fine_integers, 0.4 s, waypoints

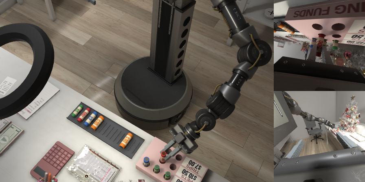R 315 -61 367, -3 99 -10, 100 4 5, 110. L 573 557 91, 79 -20 -57, 23 97 -1, 19. Camera 993 811 1209, -41 -40 -82, -70 71 0
31498,-6138,36676,-12352,-13391,-11691,11000,57303,55680,9058,2516,21720,-1429,1874

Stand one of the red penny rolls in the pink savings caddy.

31494,-6150,36677,-12349,-13391,-11693,11000,57292,55665,6541,2497,21736,-1441,0
